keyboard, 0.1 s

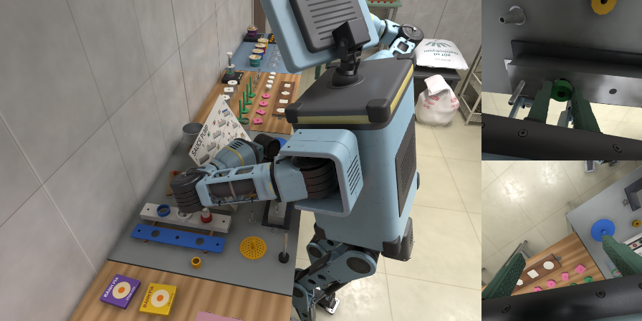R 333 577 1266, 0 100 0, -54 0 -84, 110. L 106 831 804, 19 98 -8, 35 0 94, 28. Base. Camera 916, -2 64 77, 100 3 0

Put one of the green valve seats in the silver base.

L> d3 f7 s1 x10
